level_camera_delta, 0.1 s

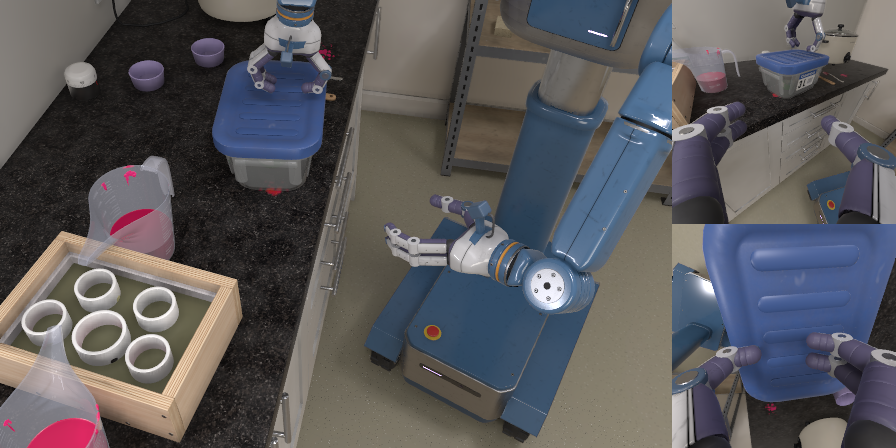R -67 679 935, -10 99 5, -99 -10 4, 44, tips 0 -31 129, 12 30 131, -12 30 131. L 139 695 643, -68 24 70, 72 0 70, 84, tips 0 51 146, 12 -50 147, -12 -50 147. Camera 836, 2 74 67, 100 -3 0

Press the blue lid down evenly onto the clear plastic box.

R480502499502501492501t500500501i500500500m500500500 L501500499500500500499t500500500i500500500m500501500
